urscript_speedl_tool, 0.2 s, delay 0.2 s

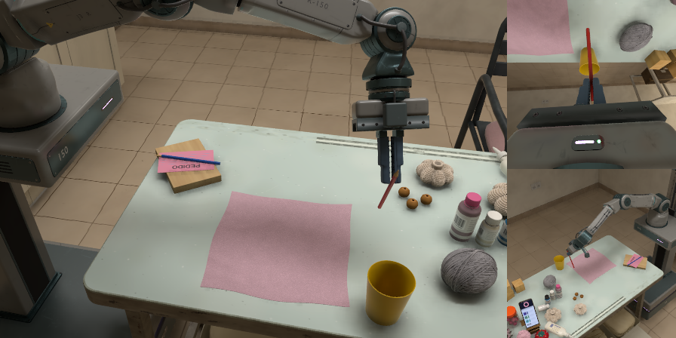R 220 472 589, 4 82 -57, 100 -6 -1, 6. Camera 673, 0 61 79, 100 0 0

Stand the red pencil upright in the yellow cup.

speedl(in_tool([-0.114, -0.015, 0.108, -0.05, -0.72, -0.15]), a=5)
rq_move(255)
